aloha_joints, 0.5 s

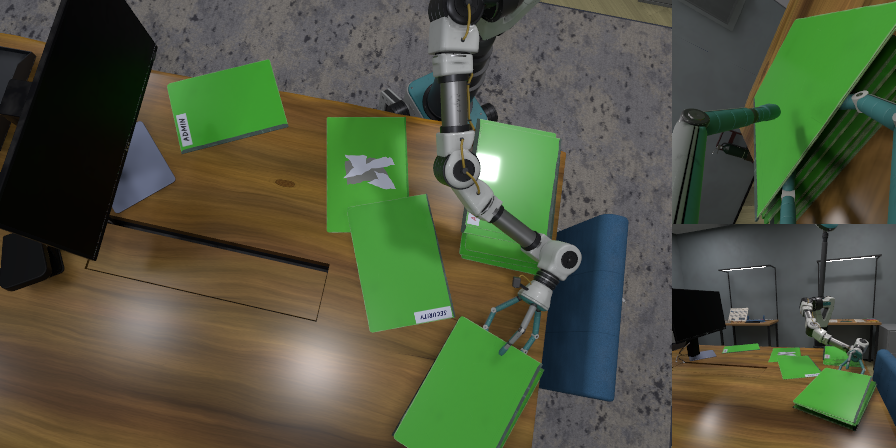R joints 68 25 -85 55 -6 -88 -68, 838 -435 71, 49 -85 -22, -11 19 -98, 64, tips 0 -11 199, 37 31 199, -46 33 200. Torso joints 258. Base. Camera 639 -830 1418, -22 12 -97, 45 89 1
[1.181, 0.440, -1.486, 0.966, -0.098, -1.534, -1.196, 0.37, 0.000, -0.011, 0.199, 0.037, 0.031, 0.199, -0.046, 0.033, 0.200, 0.258, 0.000, 0.000, 0.000]

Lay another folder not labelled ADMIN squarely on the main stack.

[1.222, 0.487, -1.342, 1.070, 0.130, -1.524, -1.375, 0.49, 0.000, -0.051, 0.200, 0.044, 0.024, 0.200, -0.045, 0.026, 0.200, 0.258, 0.000, 0.000, 0.000]
